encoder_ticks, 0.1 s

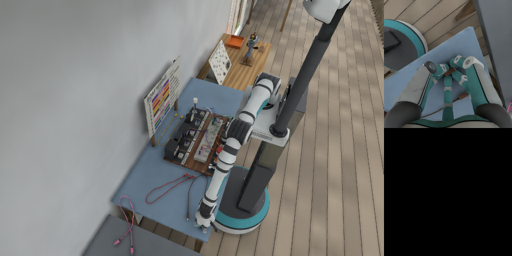R joints -81 86 65 0 28 75, 149 581 815, 0 1 -100, 99 10 0, 16, tips 0 -11 146, 21 -9 147, 9 15 146, -12 16 146, -16 -7 147. Torso joints 954. Base. Camera 84 1070 2196, 22 -62 -76, -93 -38 4
1123,3031,2785,2049,2369,2906,16,0,-11,146,21,-9,147,9,15,146,-12,16,146,-16,-7,147,954,0,0,2048

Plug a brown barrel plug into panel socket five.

1124,3032,2785,2050,2369,2905,27,0,-19,146,27,-10,147,14,20,146,-16,21,146,-22,-8,147,954,0,0,2048
